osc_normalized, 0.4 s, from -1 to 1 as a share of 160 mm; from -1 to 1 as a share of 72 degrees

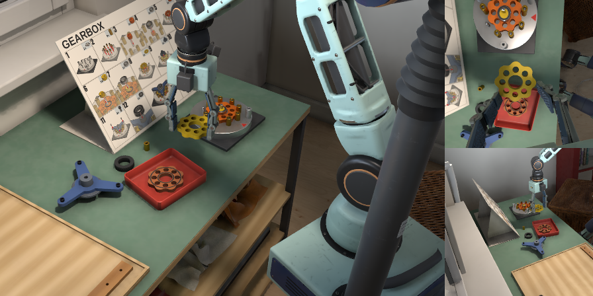R 496 47 114, -1 1 -100, -84 -54 0, 80. Base. Camera -346 660 903, 59 -50 -63, -62 -78 4

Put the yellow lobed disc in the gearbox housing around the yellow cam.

[0.285, -0.543, -0.009, 0.000, 0.000, 0.000, -0.02, 0.000, 0.000, 0.000]
